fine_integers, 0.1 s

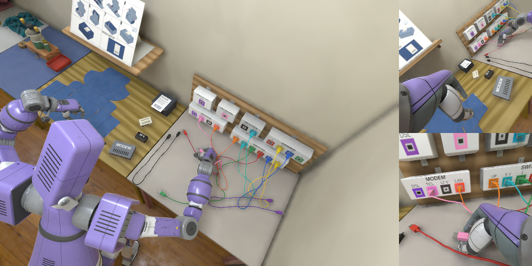R 604 -400 17, 38 50 -78, 80 -60 0, 15, tips 15 26 124, 15 68 125, 7 43 74, -10 40 66. L 459 220 264, 0 -1 -100, -82 57 -1, 15, tips 15 -25 124, 15 -68 125, 6 -43 75, -10 -40 67. Base. Camera -11 -427 1251, 51 5 -86, 27 -96 10
60440,-39971,1709,-24241,-12092,-8552,1491,1479,2565,12434,1538,6803,12529,655,4308,7443,-994,4005,6627,45878,21986,26382,14503,-27841,111,1539,1495,-2527,12441,1508,-6802,12534,616,-4329,7455,-995,-4007,6653,0,0,0

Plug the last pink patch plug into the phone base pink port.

60422,-40085,1411,-23252,-12767,-8759,1576,1492,2561,12415,1523,6793,12509,651,4314,7460,-992,4005,6638,45875,21966,26385,14504,-27842,107,1574,1523,-2462,12472,1559,-6833,12581,609,-4314,7449,-997,-4004,6660,18,-20,-1
